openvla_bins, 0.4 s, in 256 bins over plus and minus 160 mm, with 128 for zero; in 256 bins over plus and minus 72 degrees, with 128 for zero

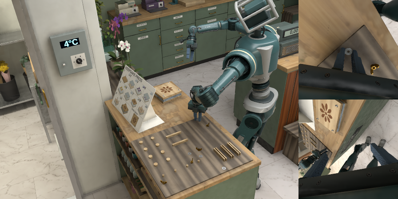R 298 -304 2216, -11 99 -1, 35 5 94, 110. L 307 122 1902, 9 84 54, 85 22 -48, 18. Base. Camera 2034, -9 -84 -54

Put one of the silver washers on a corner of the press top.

128 128 128 128 128 128 255 108 96 127 128 128 128 31 128 128 128
